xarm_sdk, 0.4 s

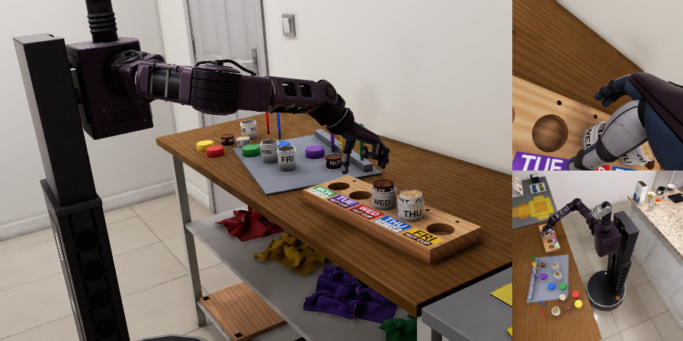R 478 -448 112, 1 -2 -100, 95 -30 2, 75, tips 13 -5 105, 20 83 105, 6 83 105, -8 35 52, -18 33 47. Base. Camera -260 -1392 549, 42 84 -34, 88 -47 -9
arm.set_servo_cartesian([477.9, -447.7, 111.6, 179.1, 0.8, 72.6])
arm.set_gripper_position(788)
arm.move_thumb(12.7, -4.8, 104.5)
arm.move_index(20.2, 82.6, 105.1)
arm.move_middle(5.9, 82.5, 105.1)
arm.move_ring(-8.2, 35.0, 52.3)
arm.move_little(-18.5, 33.4, 47.1)
base.move(0.0, 0.0, 0.0)

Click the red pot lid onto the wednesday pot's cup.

arm.set_servo_cartesian([462.9, -339.8, 112.2, 179.4, 0.3, 79.8])
arm.set_gripper_position(792)
arm.move_thumb(12.9, -4.7, 104.6)
arm.move_index(20.1, 82.8, 105.1)
arm.move_middle(5.8, 82.8, 105.1)
arm.move_ring(-8.2, 33.9, 55.5)
arm.move_little(-17.5, 32.5, 49.9)
